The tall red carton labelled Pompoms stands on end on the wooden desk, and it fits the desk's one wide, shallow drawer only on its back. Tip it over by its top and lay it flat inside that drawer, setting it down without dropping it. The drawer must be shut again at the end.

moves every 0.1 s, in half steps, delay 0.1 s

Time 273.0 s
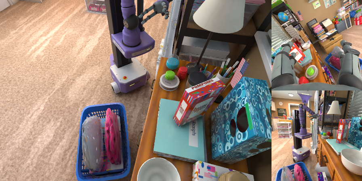C553 R523606451455507411421543543126t518426647i518574647m482574647r482426647e484561535

hold
R500506496503500498500
R499516491509500495500
R499536479516498488500t500506500i500494500m500494500r500506500
R499556468523498481500t500512500i500489500m500489500r500511500
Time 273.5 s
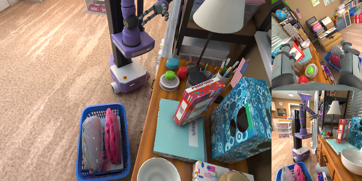C553 R523607450455510411422544544126t518426647i518574647m482574647r482426647e484561535

R500574458534496475500t500511500i500489500m500489500r500511500
R500588451541496470500t500509499i500490499m500490499r500510499
R496594444541496468500t500506500i500489500m500489500r500511500
R494594440538496467500t500505500i500489500m500489500r500511500
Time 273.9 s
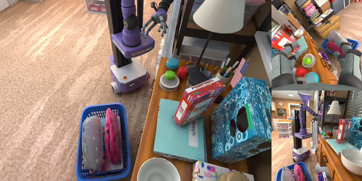C553 R523627440463543418430546555102t518441647i518559647m482559647r482441647e485561533

R487592440533496466500t500505500i500488500m500488500r500512500
R480590437528498466500t500507500i500489500m500489500r500511500
R476590435525500468500t500508500i500489500m500489500r500511500
R474588431523500469500t500508500i500488500m500488500r500512500
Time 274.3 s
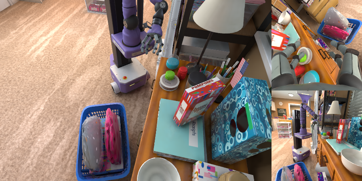C553 R520648426478568431441547566080t518448647i518545647m482545647r482455647e489560526

R470584429519500470500t500509500i500488500m500488500r500512500
R466578425513502471500t500509500i500488500m500488500r500512500
R464574421508502474500t500509500i500495500m500495500r500505500
R460570416503502475500t500511500i500494500m500494500r500506500
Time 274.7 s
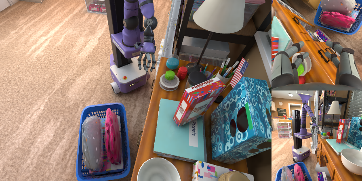C553 R514666411493580440453550573055t518460647i518531647m482531647r482469647e497562510

R459566415501500476500t500512500
R460564412500500477500t500503500i500493499m500493499r500507499
R458560408495502477500t500510497i500481495m500481495r500519495
R460556407491500477500t500503499i500498499m500498499r500502499
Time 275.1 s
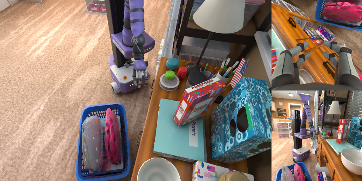C553 R506681392507580441463557573039t518470647i518525646m482525646r482475646e498568487

R459550403486498478500t500510498i500492498m500492498r500508498
R458546401483498480500t500499501i500510502m500510502r500490502
R460542400479498480500i500508502m500508502r500492502e476570411
R461538402474496481500
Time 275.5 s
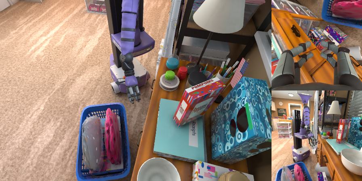C553 R498692371519572433473569567028t518476645i518521645m482521645r482479645e495580466

R463528401469494479500t500498501
R470518401461490479500
R472510409458490481500
R477504420459490483500
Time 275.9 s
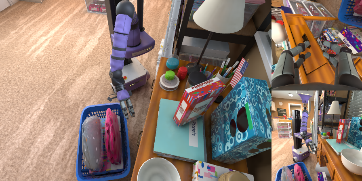C553 R490697349533550420482587547037t518473647i518526647m482526647r482474647e487597449

R484500439466490486500
R490500461478494490500
R496498479487498494500
hold
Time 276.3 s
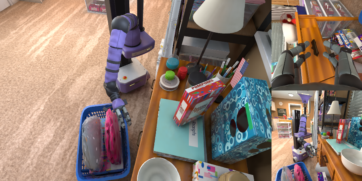C553 R488696337541529414487596526037t518473647i518526647m482526647r482474647e480613440

hold
hold
R502500499
R505502497
R511504491t500503500i500497500m500497500r500503500
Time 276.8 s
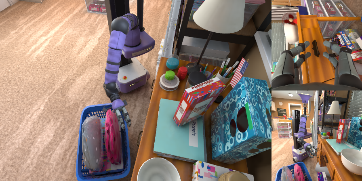C553 R487696337541528413488596525037t518473647i518526647m482526647r482474647e480614440

R520508483t500503499i500496499m500496499r500504499
R528512476t500511497i500484496m500484496r500516496
R537516468t500503500i500497500m500497500r500503500e509526488
R543516462t500508498i500490497m500490497r500510497e517532485
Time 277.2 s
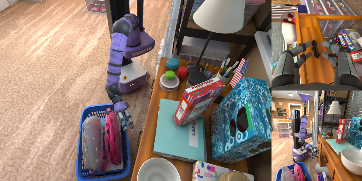C553 R492698333542528413488596525026t518478646i518520645m482520645r482480645e482617438

R539516464t500498502i500505502m500505502r500495502e519532486
R539512469
R530508477500500500500
R525504483t500502500i500498501m500498501r500501501
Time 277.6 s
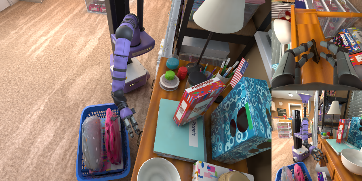C553 R500702325542528413488596525022t518480646i518519646m482519646r482481646e485624435

R514500489t500506500i500495500m500495500r500505500
R510498494
R505500497t500505500i500495500m500495500r500505500
Rt500506500i500495500m500495500r500505500
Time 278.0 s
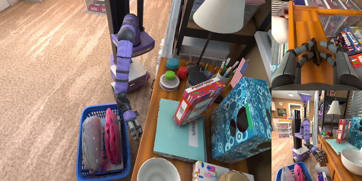C553 R504702322542528413488596525017t518484647i518517647m482517647r482483647e487626435

Rt500506500i500495500m500495500r500505500
Rt500505500i500495500m500495500r500505500
Rt500506500i500495500m500495500r500505500
Ri500495500m500495500r500505500
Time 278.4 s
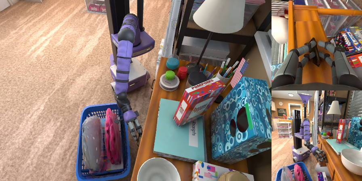C553 R504702322542528413488596525003t518491647i518511647m482511647r482489647e487626435

Ri500495500m500495500r500505500
Rt500504498i500495498m500496498r500504498
Rt500505497i500493496m500494497r500506497
Rt500505498i500493497
Rr500505498
R496498500m500495498
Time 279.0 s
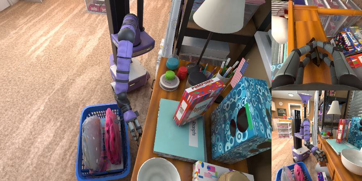C553 R505702322542528413488596525000t518495647i518507647m482506646r482494646e487626434

R489498502
R475500506t500504498i500494497
R461500510
R438498517500502500500m500497499r500503499
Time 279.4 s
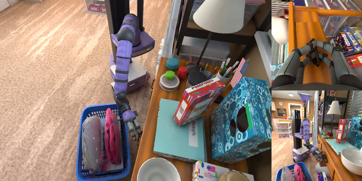C553 R503703322542528414488596525000t518495647i518507647m482505646r482494646e486626435

R421498520500504500500i500495498
R413498523500504500500m500498498r500502498
R410498522500504500500
R409498523r500501499
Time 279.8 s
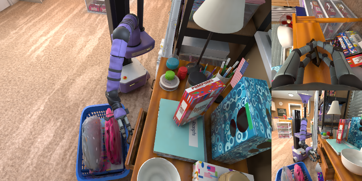C553 R487702326540528413488596525000t518495647i518508647m482505646r482495646e479624436

R410498525500504500500t500503498m500499499
R407498524i500495498r500500499e448500511
R407498524500504500500m500499499
R405500525
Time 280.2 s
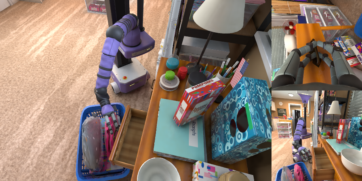C553 R471702331538528412489596526000t518495647i518508647m482506646r482494645e470624438

R405500525500504500500
R409500523500504500500i500496498
R417498521500504500500
R432498519
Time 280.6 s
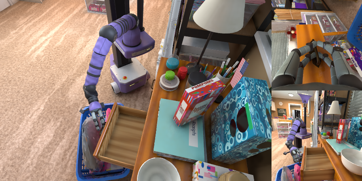C553 R450703336535528411490596526000t518495646i518508647m482507645r482493645e461625440

R447498514
R467500508500502500500
R482498504t500502499
R492498502
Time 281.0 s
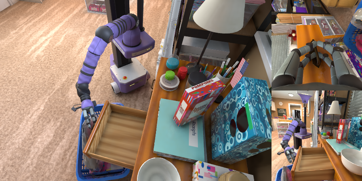C553 R439703339534528410490596526000t518495646i518508646m482507645r482493645e455627441

R495498503m500497499r500502499
Rt500503498
Rr500503499
R497498499t500502499
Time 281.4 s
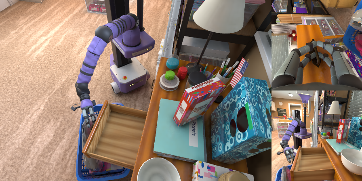C553 R438702340534528410490596526000t518495646i518508646m482507646r482492645e455627442

Rt500498499i500501499m500501499r500499500
Rt500489500i500509500m500509500r500491501
Rt500484501i500514501m500514501r500486502
Rt500487501m500512501
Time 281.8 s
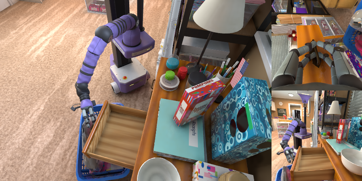C553 R438702339534528410490596526002t518491645i518510646m482510645r482490645e455627442

Rm500507501
R501500502t500499500m500502500r500498500
R496500505
R489498509t500497500i500503500m500504500r500496500
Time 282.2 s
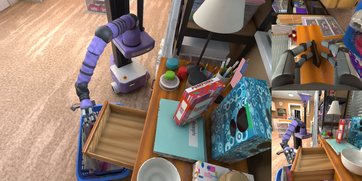C553 R437702339534528410490596526027t518478647i518521647m482521647r482479647e455627442

R483494518499500498500t500495500i500505500m500506500r500494500
R478488525500502496500t500497500i500502500m500503500r500497500
R480472533505502490500t500495500i500506500m500506500r500494500
R489454540508504483500t500490500i500510499m500510500r500490500
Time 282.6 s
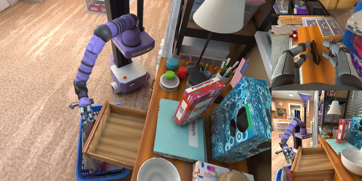C553 R434701343534527410492596526034t518475647i518525647m482525647r482475647e453625443

R500432547512508474500t500485500i500515499m500515500r500485500
R514418550516510465500t500483500i500517500m500517500r500483500
R523406549515510460500t500483500i500518500m500518500r500482500
R528404549517510459500t500483500i500518500m500518500r500482500
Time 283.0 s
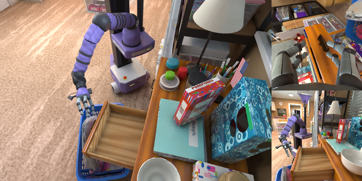C553 R434688353534529410512593534063t518460647i518539647m482539647r482461647e454610450

R536410544518508461500t500482500i500518500m500518500r500482500
R550416535516508465500t500484500i500518500m500518500r500482500e529424555
R566428520513508468500t500483499i500518499m500518499r500482499
R582440511513508471500t500490500i500512499
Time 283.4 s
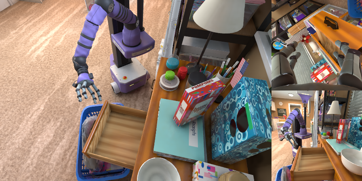C553 R442668362535529411541581543109t518437647i518562647m482562647r482438648e460591461

R596450500510506475500t500495500
R602454494510506478500t500498500m500501500
R605458492510506478500t500499500
R606458493508506479500
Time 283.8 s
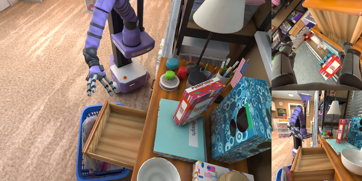C553 R459657363536529411556569546126t518426647i518574646m482574646r482426646e471580470

R606456493508506479500
R605456492510506478500t500501500
R605458492510506478500
R604458493508506479500
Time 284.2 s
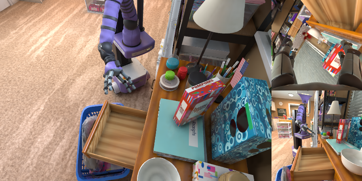C553 R485647361537529412571553547126t518426647i518574646m482574646r482426646e481574476

R604456493508506479500
R605456492510506478500
R606458493510506478500
R606458493508506479500
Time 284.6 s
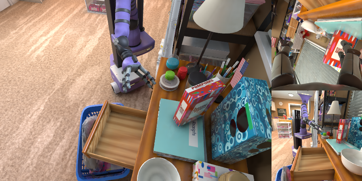C553 R509638359538529412581537546126t518426647i518574646m482574646r482426646e488570482

R606456493508506479500
R605456492510506478500
R605456492510508478500
R602460494508508479500
